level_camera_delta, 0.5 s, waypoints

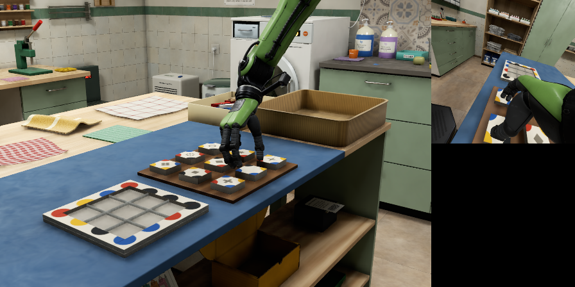R 72 351 1036, 20 95 -24, -70 -3 -71, 66, tips 15 7 124, 24 87 125, 6 88 125, -10 40 66. Base. Camera 411, 0 29 96, 100 0 0

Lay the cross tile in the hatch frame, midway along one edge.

R501500501500500500500t500500500i500500500m500499500r500500500 B509501578
